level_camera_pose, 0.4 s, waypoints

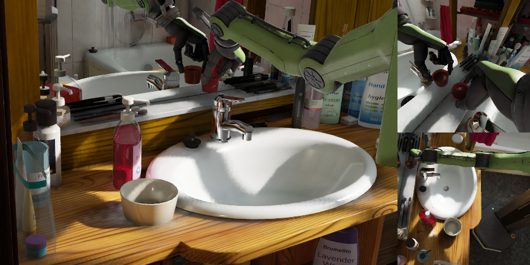R 60 480 1594, -38 90 21, 59 6 81, 26, tips 15 18 124, 16 74 126, 6 44 63, -10 42 56. Camera 1477, 2 37 93, 100 -5 0
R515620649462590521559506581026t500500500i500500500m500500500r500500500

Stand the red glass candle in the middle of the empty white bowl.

R516615647463590524559503581011t501518497i502484496m500501500
